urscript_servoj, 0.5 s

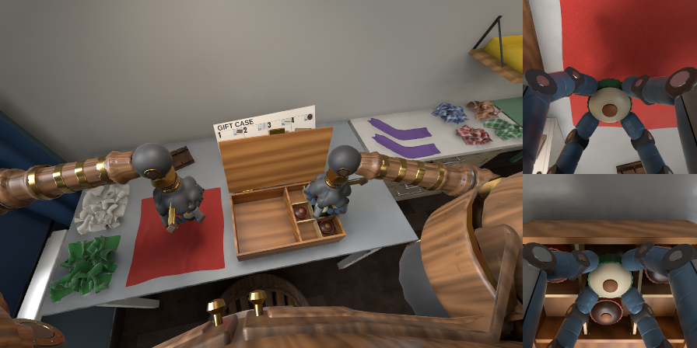R joints 81 73 -115 142 59 -92 -69, 391 -305 96, 0 -4 -100, -70 71 -3, 44, tips 0 -30 179, 31 0 179, 0 33 179, -33 0 179. L joints 56 79 -104 140 71 -90 40, 432 171 157, 0 0 -100, -70 71 0, 45, tips 0 32 179, 32 0 179, 0 -32 179, -32 0 178. Torso joints 376. Base. Camera 105 -14 809, 55 -11 -83, -19 -98 0
servoj([1.4163, 1.2710, -2.0066, 2.4861, 1.0269, -1.5978, -1.2090]) # right
rq_move(197) # right
set_thumb([0.000, -0.030, 0.179]) # right
set_index([0.031, 0.000, 0.179]) # right
set_middle([0.000, 0.033, 0.179]) # right
set_ring([-0.033, 0.000, 0.179]) # right
servoj([0.9779, 1.3710, -1.8201, 2.4463, 1.2477, -1.5682, 0.7004]) # left
rq_move(197) # left
set_thumb([0.000, 0.032, 0.179]) # left
set_index([0.032, 0.000, 0.179]) # left
set_middle([0.000, -0.032, 0.179]) # left
set_ring([-0.032, 0.000, 0.178]) # left
set_torso([0.376])
set_base([0.000, 0.000, 0.0000])

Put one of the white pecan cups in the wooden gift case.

servoj([1.4167, 1.2624, -2.0309, 2.4728, 1.0018, -1.5848, -1.2131]) # right
rq_move(217) # right
set_thumb([0.000, -0.022, 0.175]) # right
set_index([0.020, -0.001, 0.174]) # right
set_middle([0.000, 0.021, 0.173]) # right
set_ring([-0.021, 0.000, 0.173]) # right
rq_move(216) # left
set_thumb([0.000, 0.024, 0.175]) # left
set_index([0.021, 0.001, 0.174]) # left
set_middle([0.000, -0.020, 0.173]) # left
set_ring([-0.022, 0.000, 0.174]) # left
set_base([0.000, 0.000, -0.0003])
